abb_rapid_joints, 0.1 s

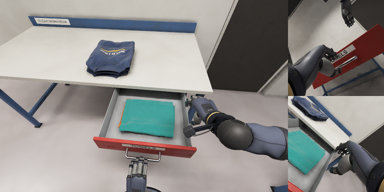R joints 64 61 -87 142 10 -72 81, 453 -154 902, 33 6 -94, 92 18 34, 60, tips 15 10 124, 21 84 125, 4 84 125, -12 85 122, -28 87 110. L joints 3 22 -94 91 -99 -95 110, 287 25 721, 90 -3 -43, -43 2 -90, 36, tips 15 -21 124, 21 -72 125, 4 -72 125, -12 -73 122, -27 -75 109. Torso joints 651. Base. Head 6 49. Camera 128 7 1360, 66 7 -75, 10 -100 0
T_ROB_R: MoveAbsJ [63.5,60.6,-87.4,141.8,10.1,-72.4,80.8], vmax, fine, tool0;
T_ROB_R: g_MoveTo 59.6;
T_ROB_R: Set_thumb [15.0,9.6,124.3];
T_ROB_R: Set_index [21.2,84.1,125.2];
T_ROB_R: Set_middle [3.6,84.3,124.7];
T_ROB_R: Set_ring [-12.3,84.5,121.7];
T_ROB_R: Set_little [-27.7,86.6,109.5];
T_ROB_L: MoveAbsJ [2.9,22.0,-94.4,91.4,-99.3,-95.5,109.9], vmax, fine, tool0;
T_ROB_L: g_MoveTo 36.0;
T_ROB_L: Set_thumb [15.0,-21.4,124.2];
T_ROB_L: Set_index [21.1,-72.2,125.3];
T_ROB_L: Set_middle [4.0,-72.4,125.3];
T_ROB_L: Set_ring [-12.2,-73.0,121.8];
T_ROB_L: Set_little [-26.9,-75.2,109.0];
Set_torso [651.2];
Set_base [0.0,0.0,0.0];
Set_head [5.7,48.7];

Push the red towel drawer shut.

T_ROB_R: g_MoveTo 60.1;
T_ROB_R: Set_thumb [14.8,9.2,124.3];
T_ROB_R: Set_index [21.1,83.7,125.2];
T_ROB_R: Set_middle [3.6,84.0,124.7];
T_ROB_R: Set_ring [-12.3,84.1,121.7];
T_ROB_R: Set_little [-27.7,86.1,109.6];
T_ROB_L: MoveAbsJ [2.4,20.7,-93.8,89.1,-99.4,-96.7,110.5], vmax, fine, tool0;
T_ROB_L: g_MoveTo 35.5;
T_ROB_L: Set_thumb [15.1,-21.3,124.2];
T_ROB_L: Set_index [20.8,-71.5,125.2];
T_ROB_L: Set_middle [3.9,-72.5,125.3];
T_ROB_L: Set_ring [-12.2,-73.7,121.8];
T_ROB_L: Set_little [-27.0,-75.7,109.3];
Set_base [-0.2,0.0,0.0];
Set_head [5.6,48.7];
